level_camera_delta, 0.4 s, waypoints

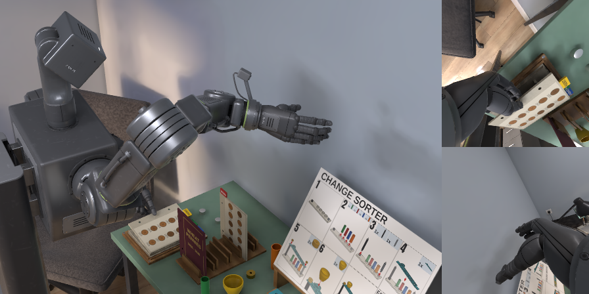R 177 813 1318, 81 27 52, 55 -5 -83, 81, tips 13 -10 103, 18 89 104, 3 90 105, -11 90 102, -24 88 86. L -228 1421 1749, 52 25 -82, 17 -97 -18, 0, tips 12 -33 104, 20 -44 105, 5 -45 105, -8 -35 47, -18 -35 43. Base. Camera 2208, -1 56 83, 100 2 0

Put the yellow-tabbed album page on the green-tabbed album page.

R500500500 L500505499528500519500t503482492i498507497m500509495r500501501l500500500 B500500500
